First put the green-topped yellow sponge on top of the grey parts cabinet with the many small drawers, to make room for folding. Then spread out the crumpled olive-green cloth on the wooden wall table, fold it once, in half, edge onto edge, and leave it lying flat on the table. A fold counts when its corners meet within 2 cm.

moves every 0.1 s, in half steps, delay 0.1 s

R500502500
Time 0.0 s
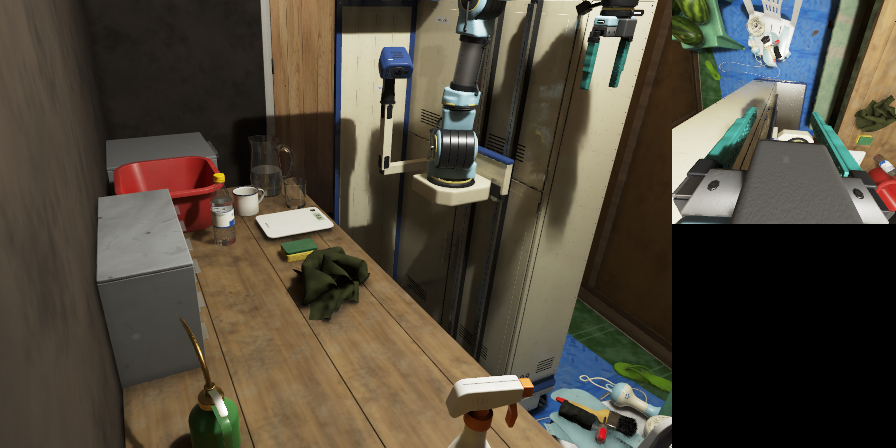C526 R650547526500600500408500460080e597503597

R483512499498504499500
R458526496497512501500
R433540494496520500500
R415552490494526500500
R406556491493530501500
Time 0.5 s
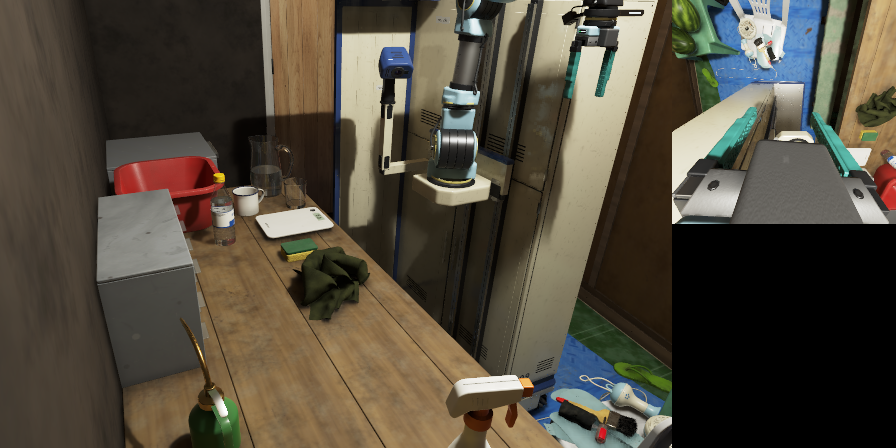C526 R640554525500600497405499470080e597503604

R406556491493530501500
R404556490493528501500
R407556489492528503500
R404556490492530503500
R406554491493528501500e495504517
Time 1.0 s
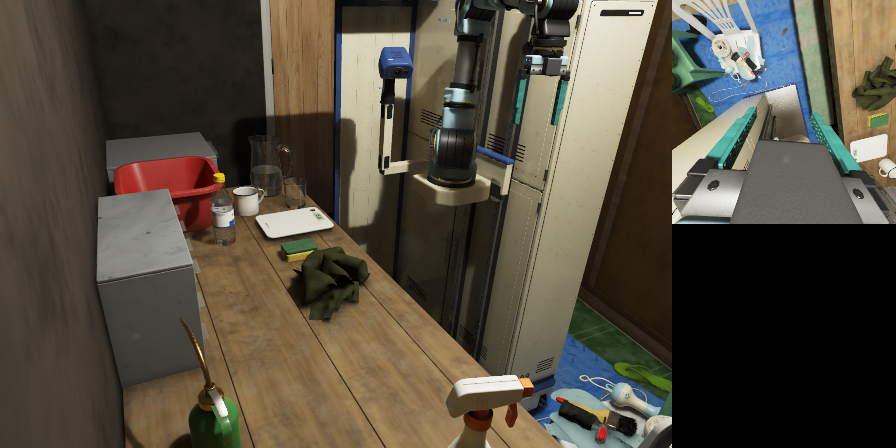C526 R614569523497600491400497497080e599505617

R406556491493528501500e482500508
R406556491493528501500e484498502
R405556488492530503500
R404556490492530503500
R406556491492528503500
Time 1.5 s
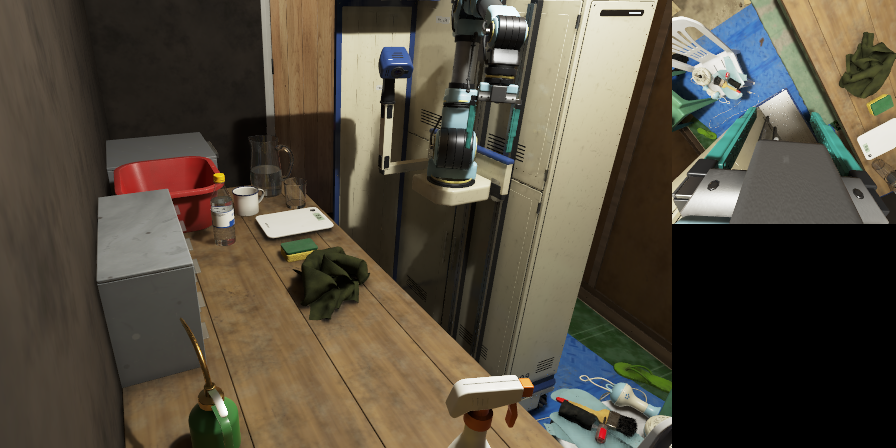C526 R588584520493599486403497525080e597505618

R404556492493528501500
R406556496493528501500
R405556499492530503500
R405556504492530503500
R406556508493530501500
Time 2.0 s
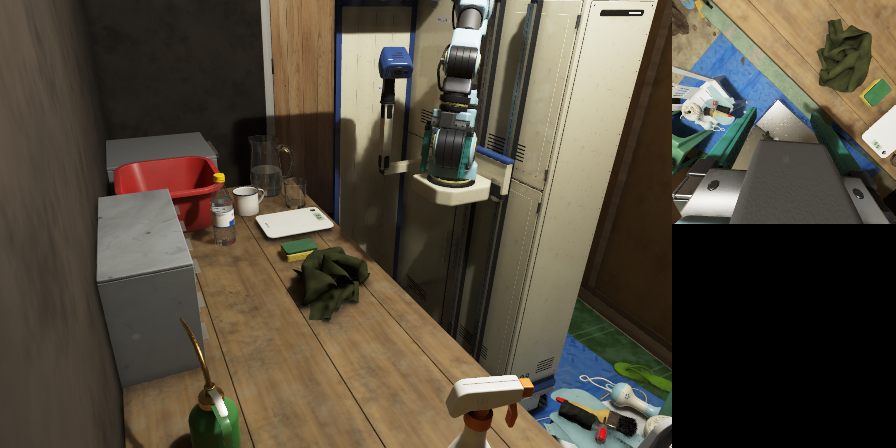C526 R562599519488598482414498550080e596503612

R405556514492528503500
R405554519491524507500
R406554523491522511500
R406554528490520513500
R409552531489518515500
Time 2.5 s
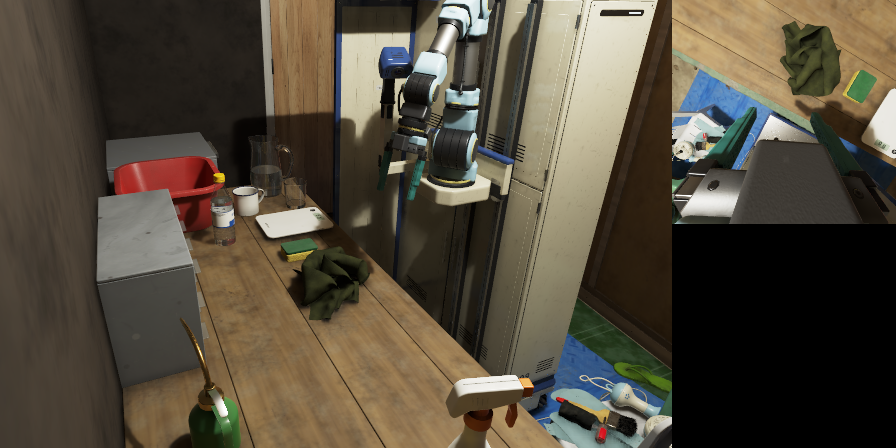C526 R536614525478595478428499569080e592502601

R408552538491518516500
R411550541491518516500
R411550547489518515500
R413550548489516515500
R412550550490518513500
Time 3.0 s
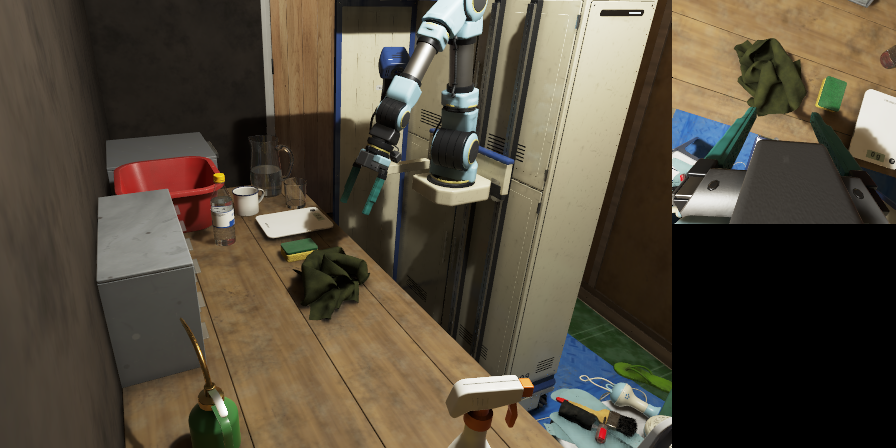C526 R511627536461589474441498581080e583503591

R412548550490518513500
R407548552491518516500e436524430
R409546551492516514500e429530431
R415546549492516514500e424536438
R428540542493516512500
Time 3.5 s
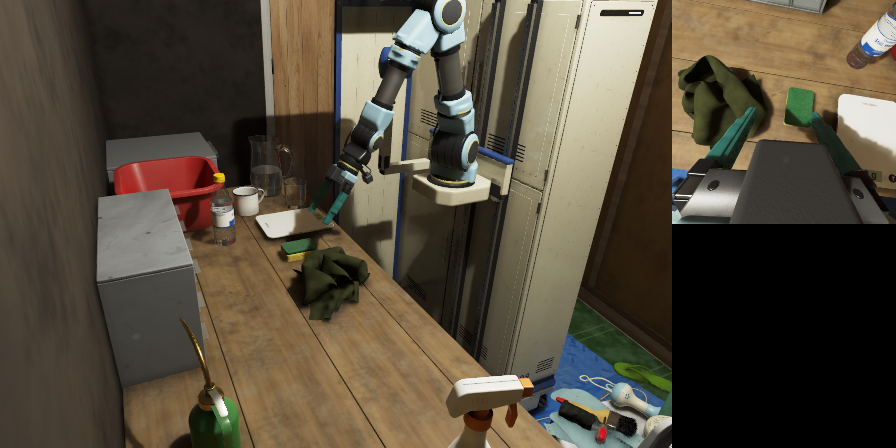C526 R488640550447581474455499589080e566508574

R448530530494512508500
R468518519497506507500
R486508507498502504500
hold
hold
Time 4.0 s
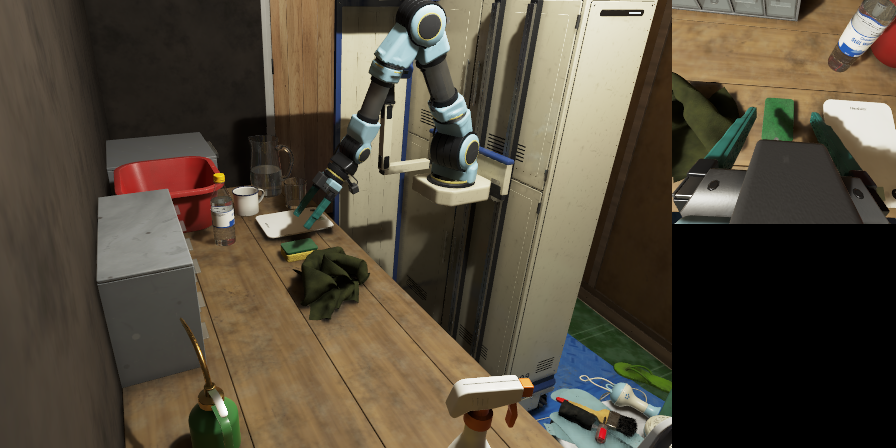C526 R478646556441576475462500592080e553515567

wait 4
R503504499
hold
R500502500
hold
R498508499
R494528493
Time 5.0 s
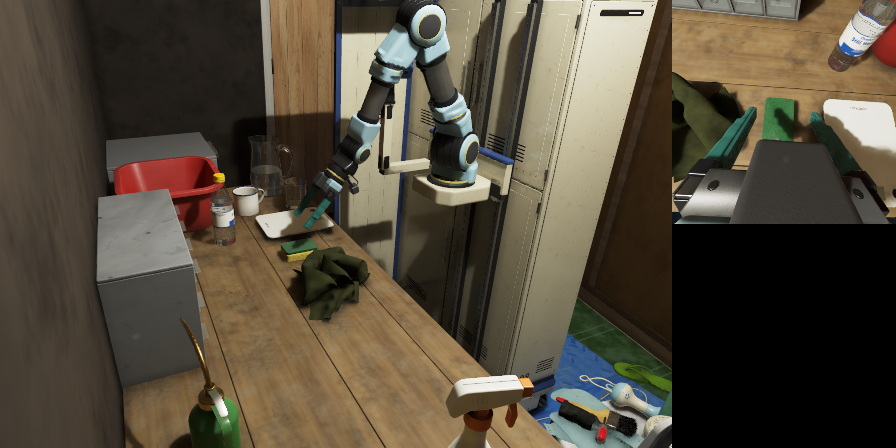C526 R478646556441577475462500592080e553515566

R490546487500498500500
R487558484
R488564486500498500500
R491558490
R495552496
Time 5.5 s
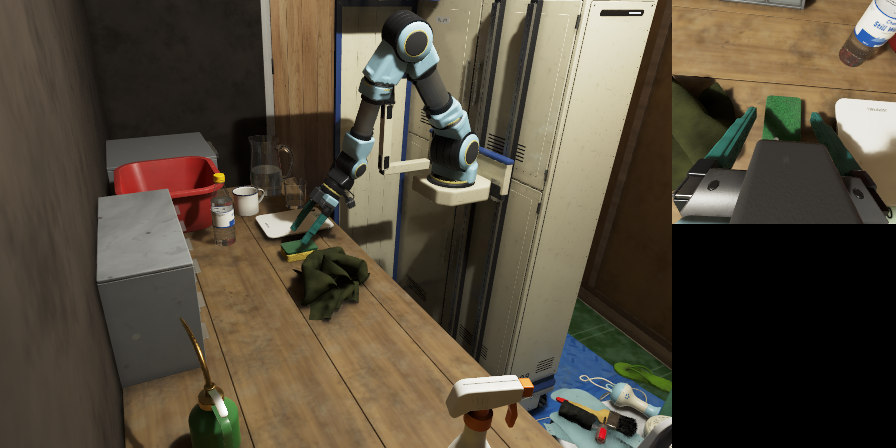C526 R475658553441577475460500592080e543525557

R498544499
R500536500500500500497
R500522500
R500510500500500500497
R500506500500500500497
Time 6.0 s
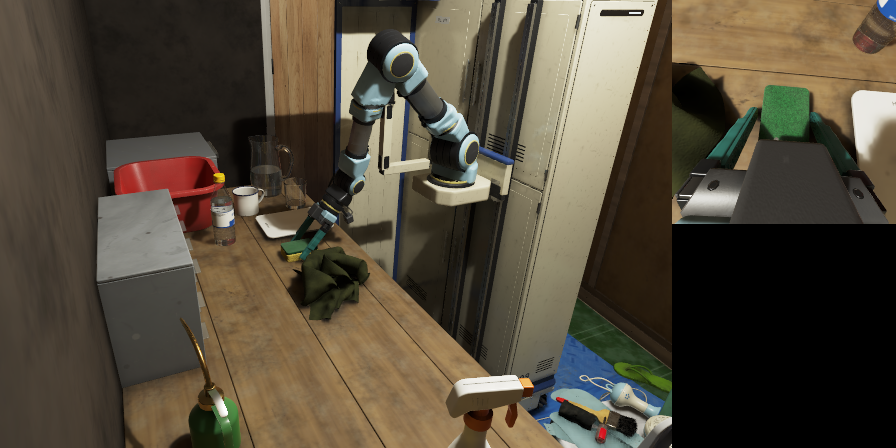C526 R475668552441577474460500592077e535534550

hold
R502504501500500500497
R502502501
R500502500500500500497
hold
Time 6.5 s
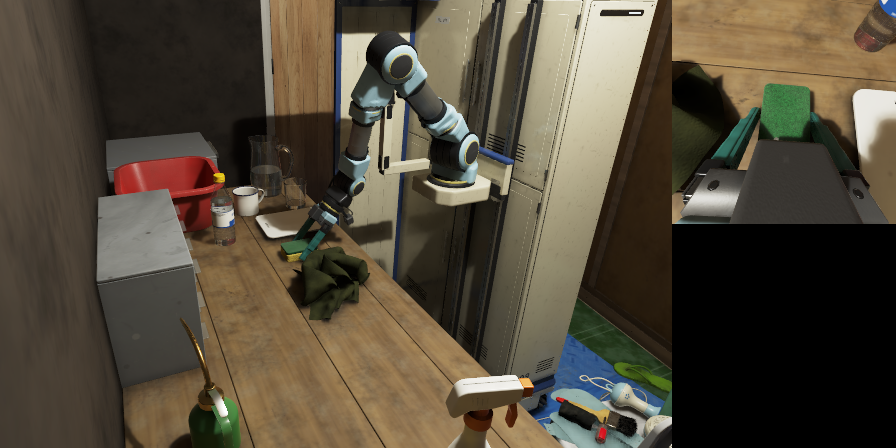C526 R475669552441577474460500592071e535535550

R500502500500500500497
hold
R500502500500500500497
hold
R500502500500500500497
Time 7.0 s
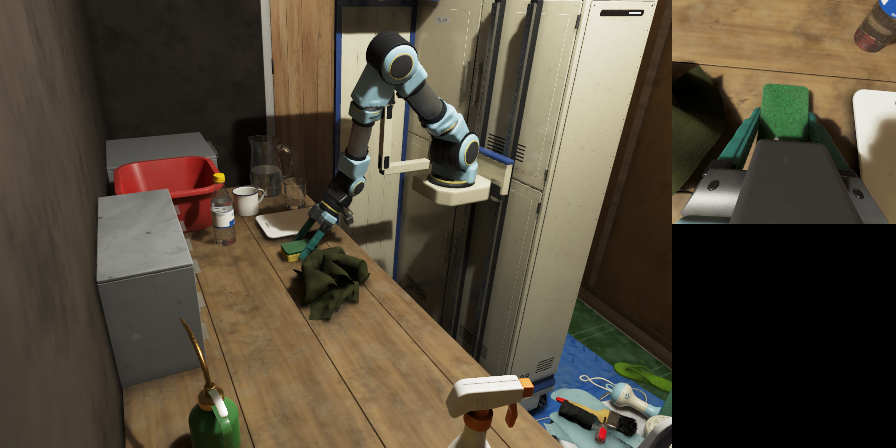C526 R475669552441577474460500592063e535535550

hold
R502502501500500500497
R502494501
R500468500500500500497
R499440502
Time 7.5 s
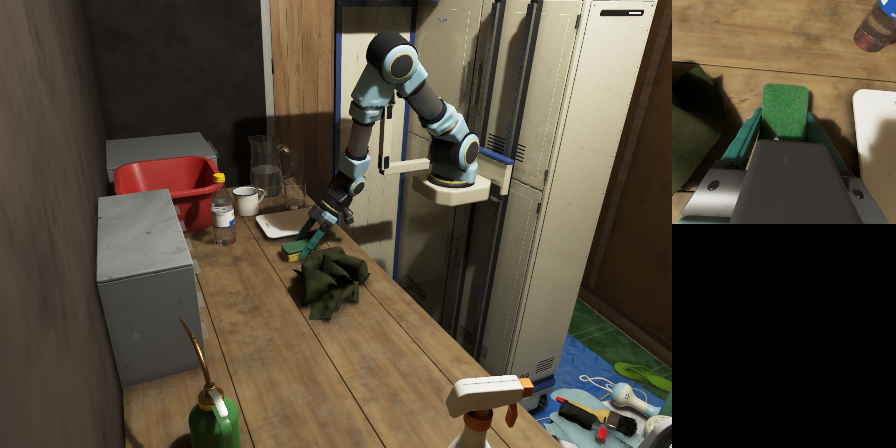C526 R475668552441577474460500592058e535534550

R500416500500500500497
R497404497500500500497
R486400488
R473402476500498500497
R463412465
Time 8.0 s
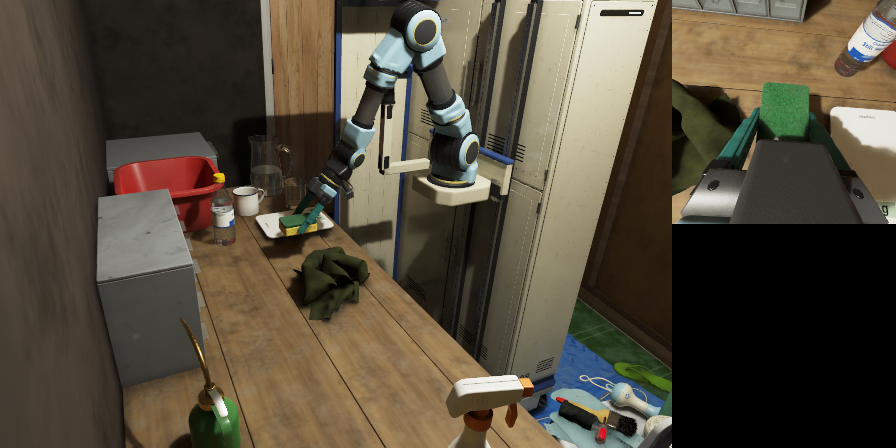C526 R473645551441577474460500592064e552516565

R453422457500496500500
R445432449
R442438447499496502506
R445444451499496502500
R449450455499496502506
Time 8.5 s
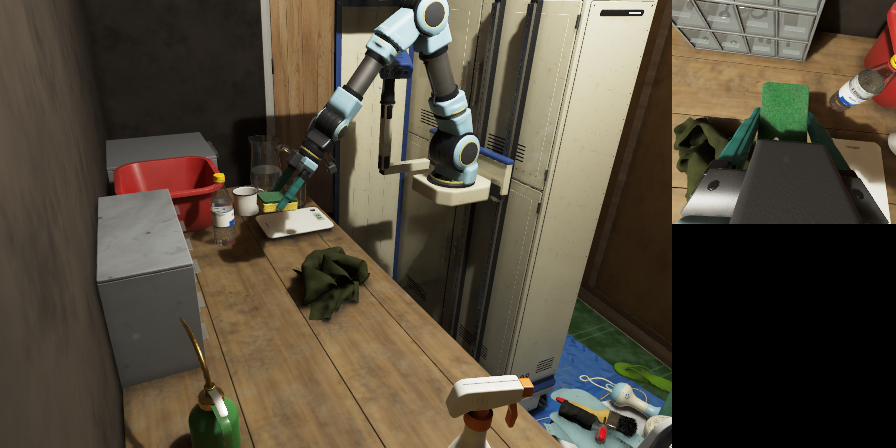C526 R460624538442577473457500590062e555511579

R449450451500496500500
R447444445500496500506
R442442441498496499506e451520523
R437444437498496499500e444526514
R432450439499496502506
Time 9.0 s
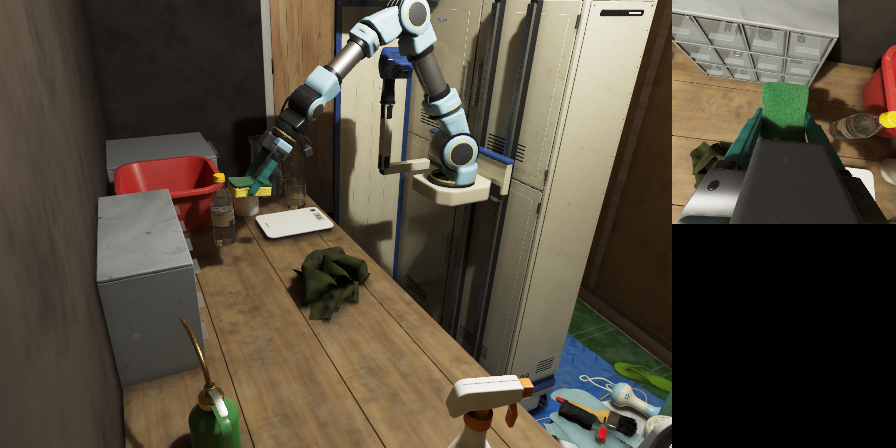C526 R445609525443577471455500589056e545514588

R427460435499496502500
R423472435499496502506
R419482434
R416490437499500502506
R414498436
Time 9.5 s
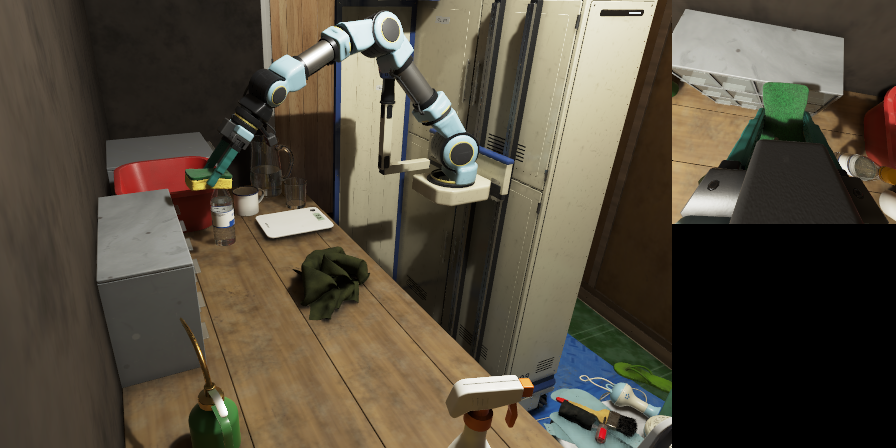C526 R425599508444577469452500588051e527526583

R417504439499500502507
R421506441
R427506448
R442504458
R461502473
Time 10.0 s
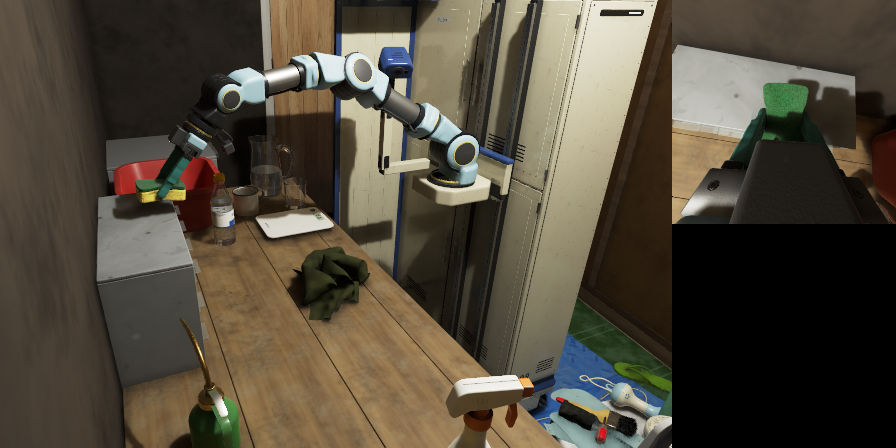C526 R403600492444577470452500588047e510551566

R483498489
hold
R499498502
hold
R498508499
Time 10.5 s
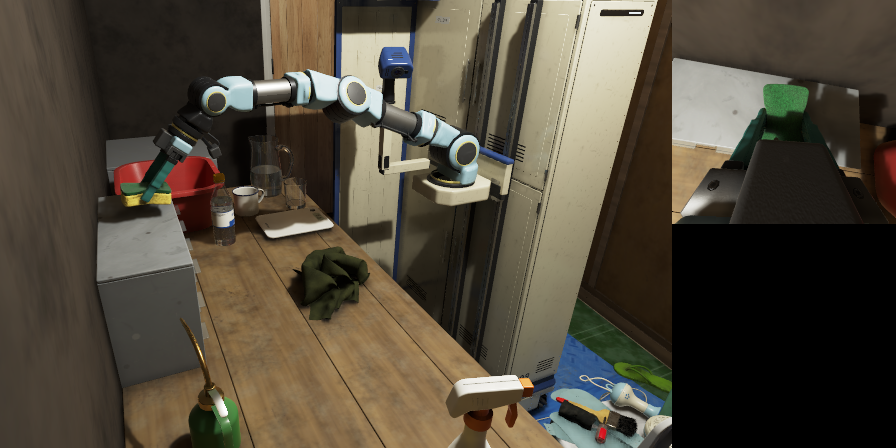C526 R398600488443576469452500588047e508561559

R494522498
R491534496
R489536495
R493530497500500500521
R496514498
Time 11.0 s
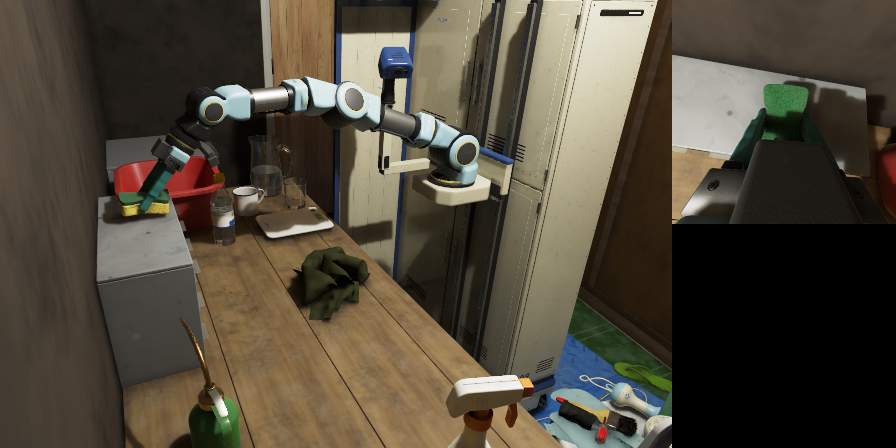C526 R396606487443576470452500588047e506566557

R499502502500500500522
R502500501
R503498503
hold
hold
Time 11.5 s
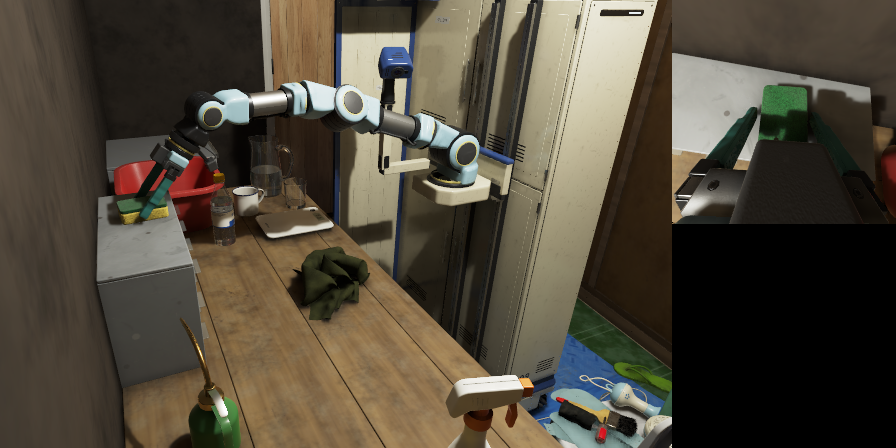C526 R395608487443577469452500588078e506566557

hold
R515478506
R531454513e514440534
R550442516499504497500e525420543
R566452514497508492500
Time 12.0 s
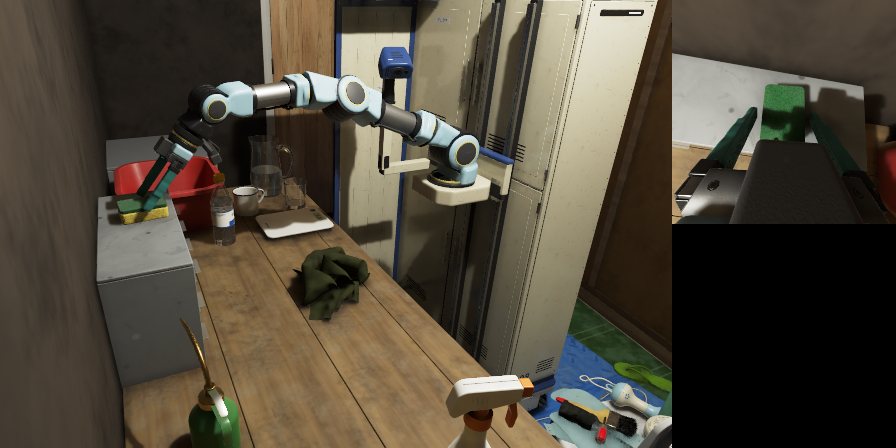C526 R399602489443576469452500588078e508559561

R577468508495514485500
R580494505494522478500
R585508499493524475500
R589508500493526475500
R587512500493526475500
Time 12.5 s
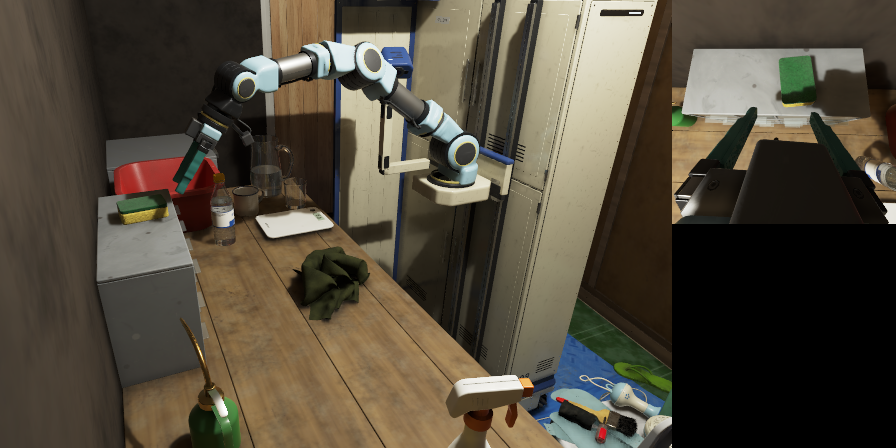C526 R419596490451583474467510594078e518541567

R584518496493524475464
R582524495493524475500
R578528494493526475500
R574534494496530479500
R568540494501530483500e519490486
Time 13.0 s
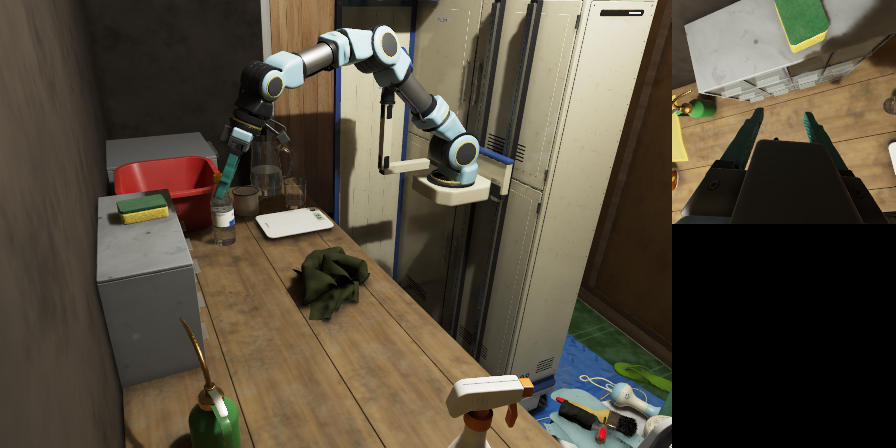C526 R442601489464591478494522597055e526531568

R564544492502530484500
R560550492502532484500
R558554490502532484500
R557556489502532486500
R557558489502532486500
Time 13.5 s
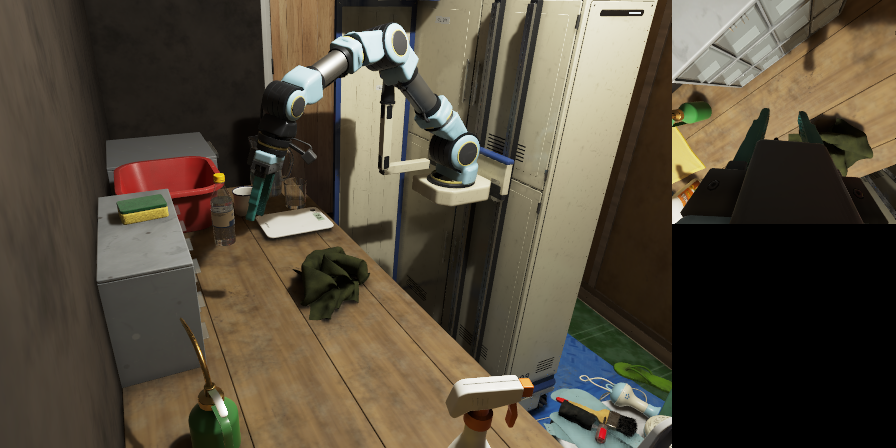C526 R459613487474596488527519594042e531530562

R559558488502532484500
R557558489502532484500
R557558489502530486500
R557558489502530486500e498514480
R557558487502532486500
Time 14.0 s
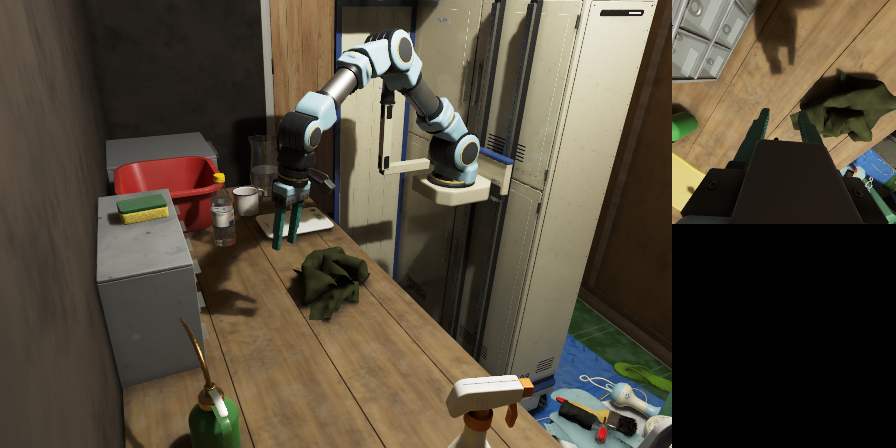C526 R475629483486599496556511582042e533533554

R557556489502532486500
R553550487502528486500
R541542491501522487500
R529530493501516492500
R515516495500508496500
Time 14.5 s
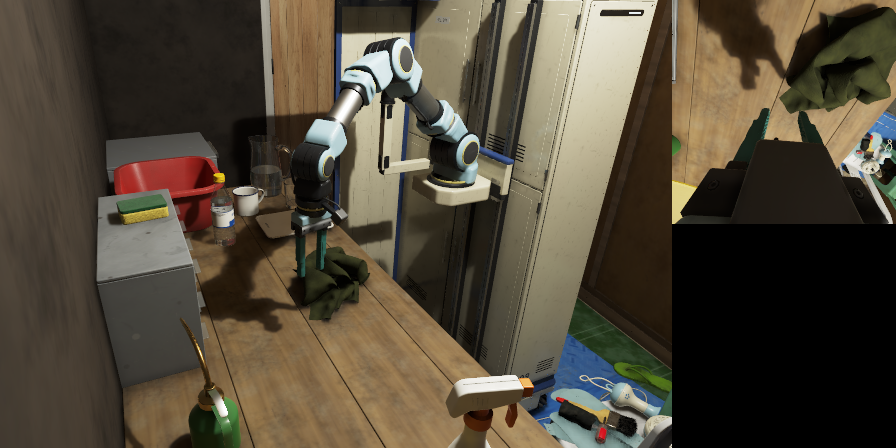C526 R489643480498600500577501564042e532537548

hold
R499500502
hold
hold
hold
R499524502
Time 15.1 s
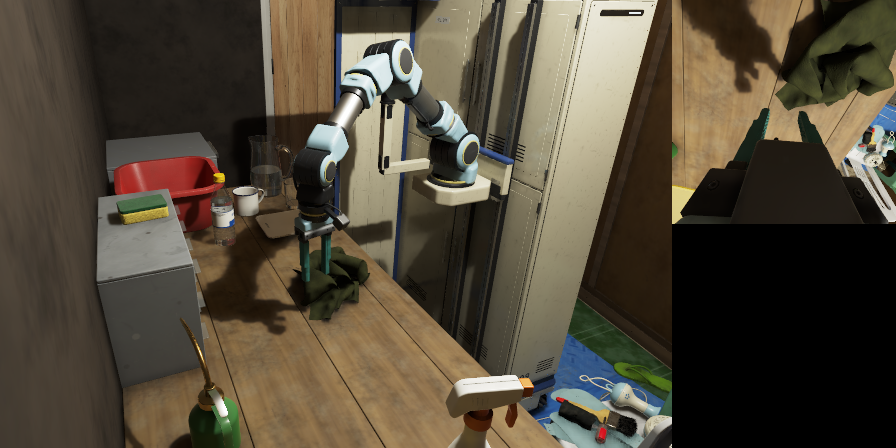C526 R491644480500600500579500561042e532538547

R497550501500496500500
R497570501500494500500
R497576501499494502500e478534484
R497570501
R499558502500496500500
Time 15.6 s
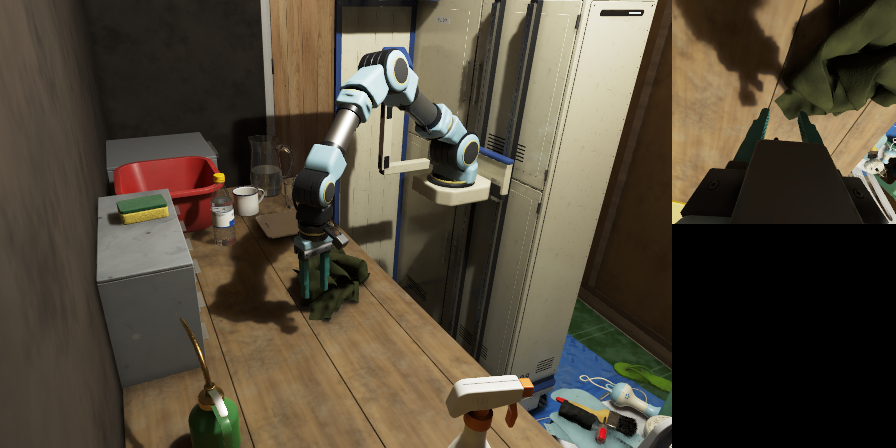C526 R490657480500600500577500564042e529544544

R500548500
R500544500
R500538500
R500532500
R500520500
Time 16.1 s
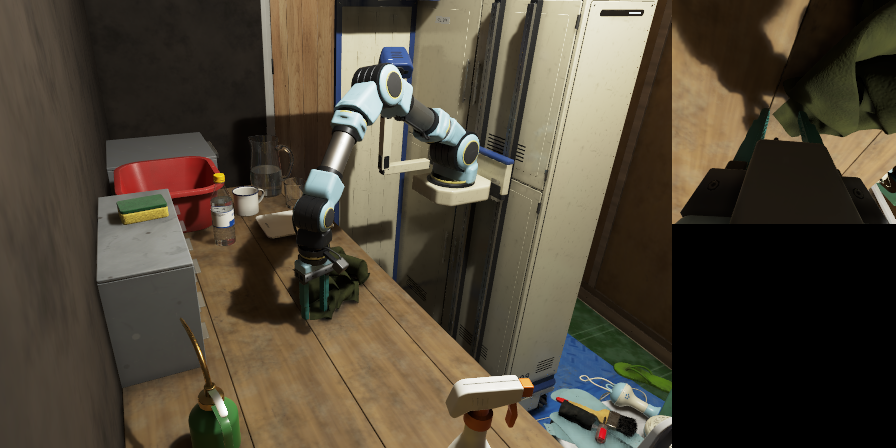C526 R490671480500600500576500565042e526551541

hold
hold
hold
hold
R500514500499500502489
R500512500
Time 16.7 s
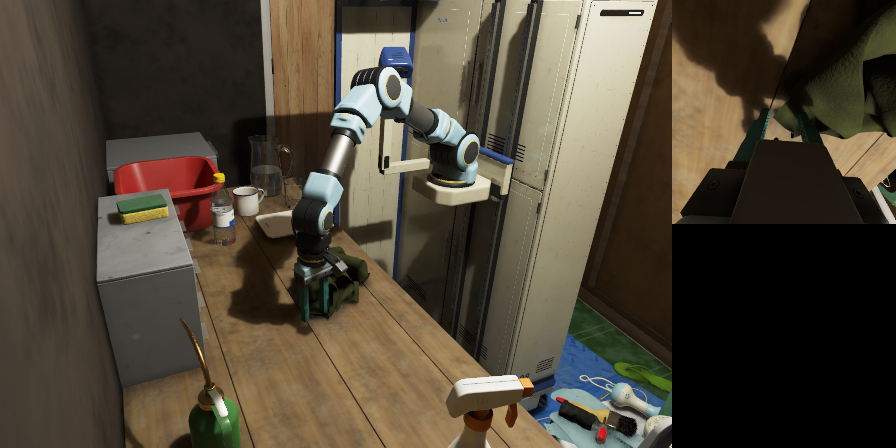C526 R490671480501600501576499565042e526552540

R501510498497500503482
R502510496
R502510496499500502490
R503510497499500502490
R503510497499500502493
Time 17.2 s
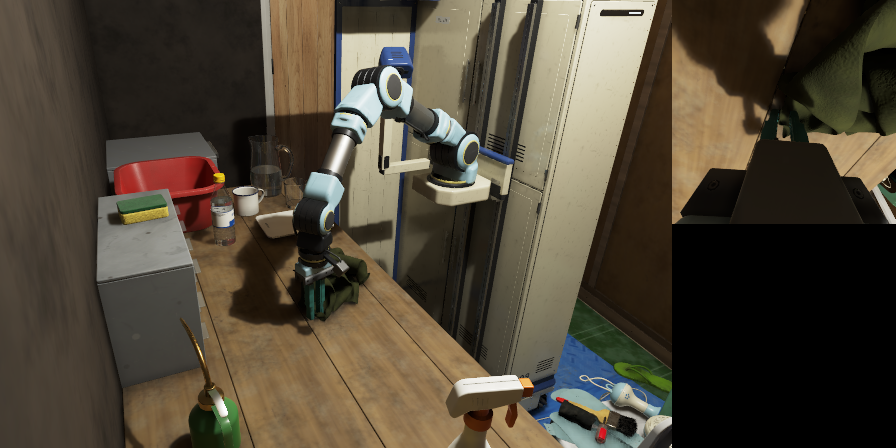C526 R491671479501600501576499565014e526552540

R503510497499500502495
R503506499
R504488500
R506466500
R506456502e507472520
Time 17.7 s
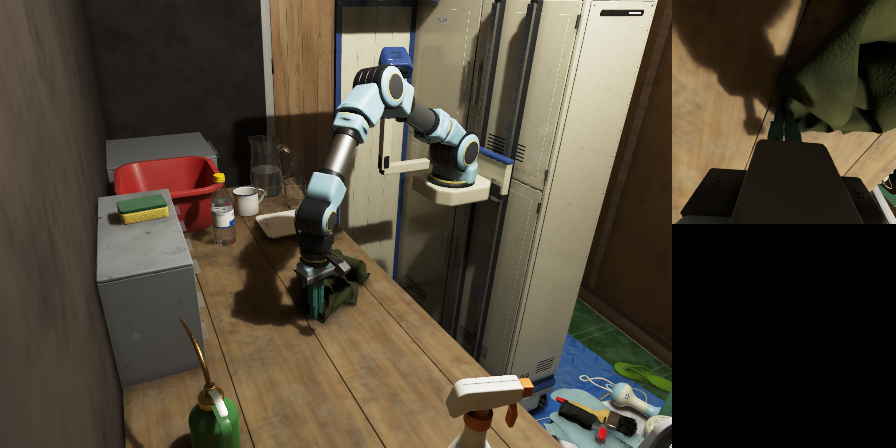C526 R491670479500600501576500565003e527550540

R506462502
R503480503
R502492501
hold
R500502500
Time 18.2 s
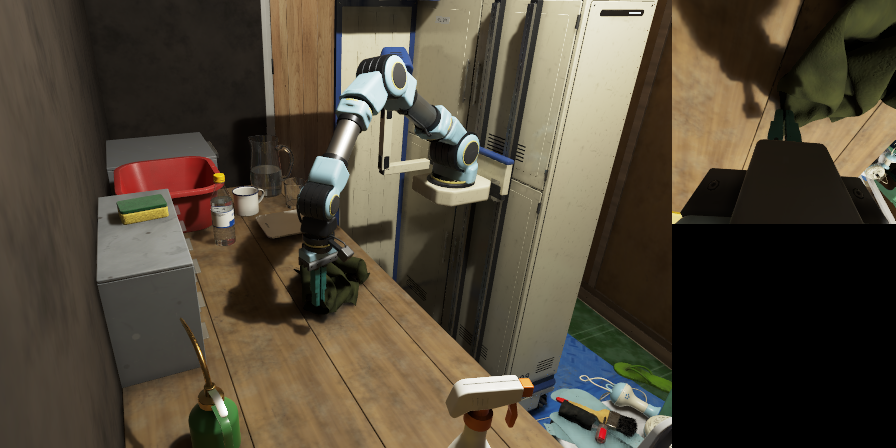C526 R492662479499600500576500565003e529546543

hold
hold
hold
R500502500
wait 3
R513476505498502499500
R526446511498504499500
R537422515500506500500
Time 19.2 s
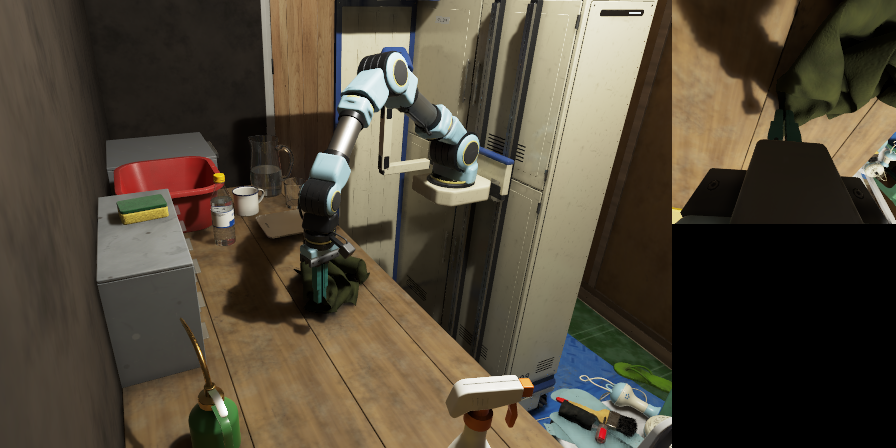C526 R494658480500600500576500564003e529544544

R543414516501506498500
R545408517501506498500
R545406517500506500500e546442541
R547406517500506500500e546446541
R546406519503508499500e548450540
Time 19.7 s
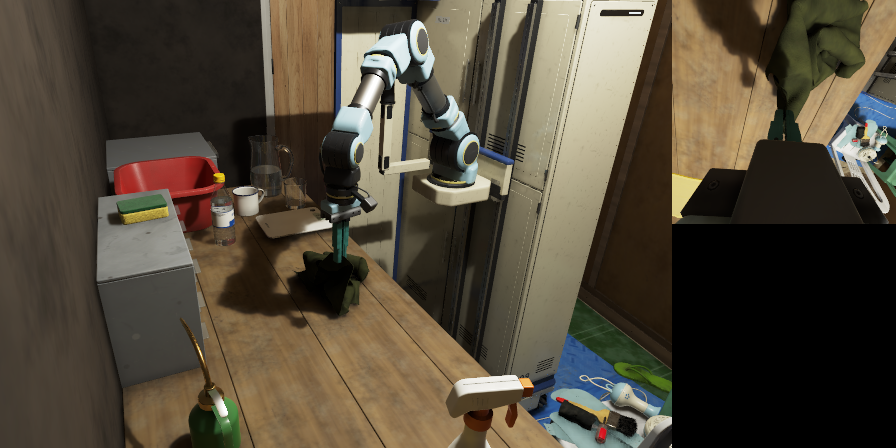C526 R506634484500600499580501560003e542528553

R545406517501506498500
R544408519500506500500
R544408519500506500500
R547406517501506498500
R546408519501508498500
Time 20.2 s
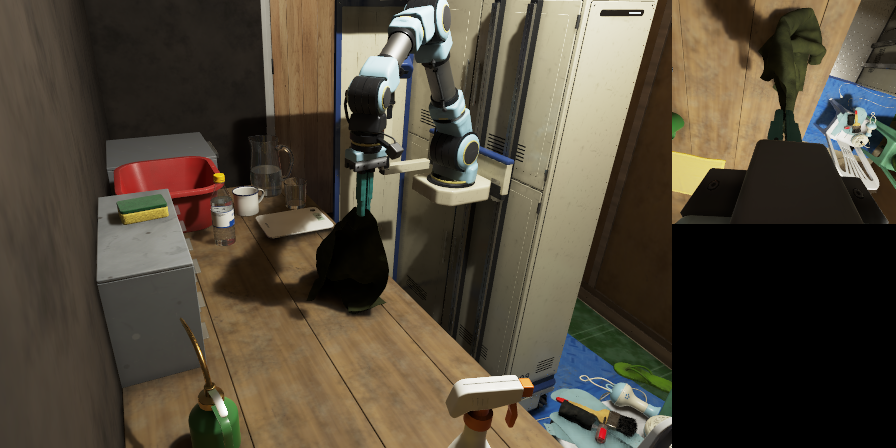C526 R518607489500600500583501555003e556515564

R549412518500508500500
R554416521502506501500
R562422522503506499500
R573430526502508494500
R583440528505508489500
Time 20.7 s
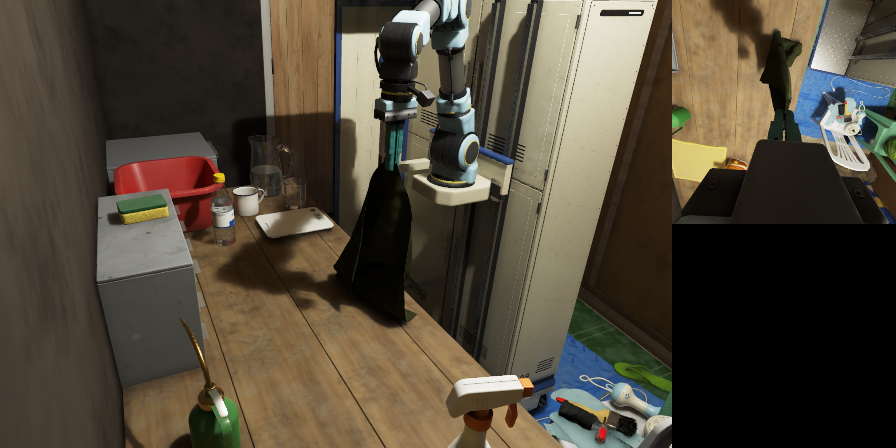C526 R533584494500600500587500549003e570507574

R593456530509506484500
R600472531510506480500
R603486532511506479500
R607498534511506479500
R603516532512506477500
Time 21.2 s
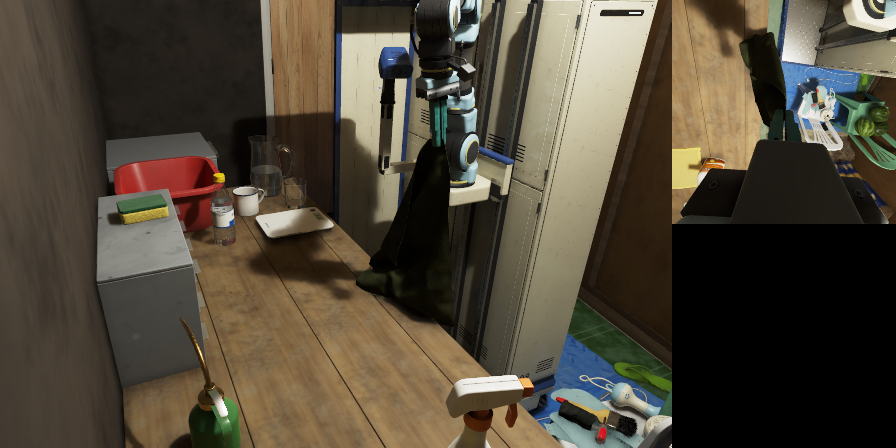C526 R560574502516598508588482543003e581504581

R597536528513506473500
R578562520513504473500
R556584512511502474500
R526598505510502476500e454512459
R505602498509502478500
